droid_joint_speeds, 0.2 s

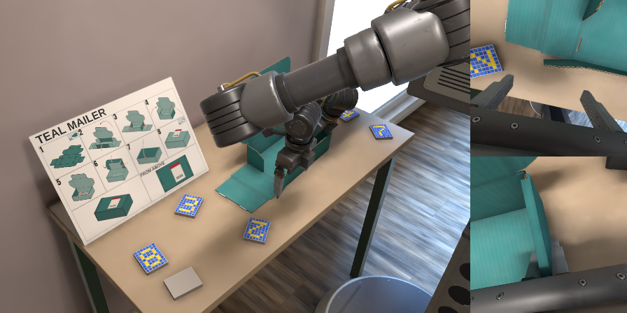R joints 49 15 -98 85 -44 -59 139, 471 -80 19, 43 0 -90, -2 -100 -1, 10. L joints 57 36 -99 118 -70 -41 164, 352 203 97, 10 -7 -99, -1 -100 7, 110. Torso joints 924. Camera -104 973 875, 51 -60 -62, -76 -65 0

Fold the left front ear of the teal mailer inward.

[0.00, 0.00, 0.00, 0.00, 0.00, 0.00, 0.00, 1.00, -0.05, 0.00, 0.00, -0.05, 0.06, -0.02, -0.08, 0.36, 0.000]
